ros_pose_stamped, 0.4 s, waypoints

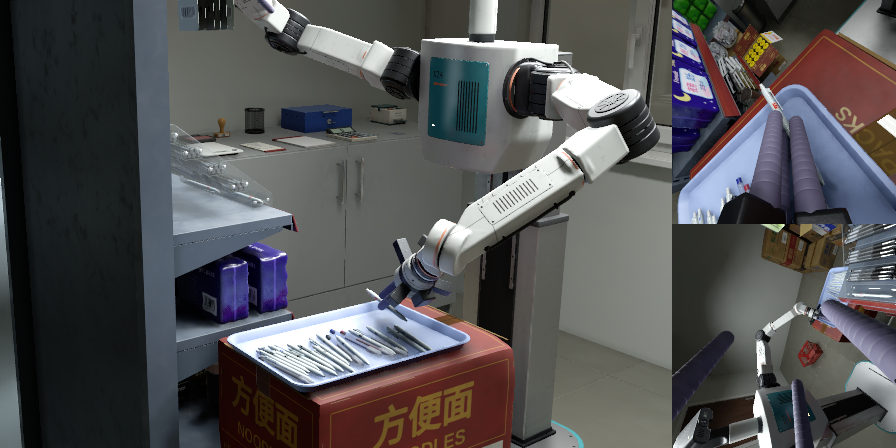R 567 -227 1418, 17 91 -37, 85 -32 -41, 116. L 558 241 831, -9 -75 -65, -83 42 -38, 12. Camera 1714 1500 1436, -61 -75 -25, -78 63 2
right_pose: {position: {x: 0.5667, y: -0.2267, z: 1.4179}, orientation: {x: -0.741, y: -0.370, z: -0.336, w: 0.448}}
right_gripper: {position: 0.1160}
left_pose: {position: {x: 0.5575, y: 0.2407, z: 0.8314}, orientation: {x: 0.410, y: -0.811, z: 0.348, w: 0.231}}
left_gripper: {position: 0.0120}

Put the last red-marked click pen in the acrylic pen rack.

right_pose: {position: {x: 0.5667, y: -0.2272, z: 1.4178}, orientation: {x: -0.741, y: -0.371, z: -0.337, w: 0.447}}
left_pose: {position: {x: 0.5818, y: 0.1484, z: 0.9505}, orientation: {x: 0.423, y: -0.825, z: 0.327, w: 0.180}}
left_gripper: {position: 0.0101}
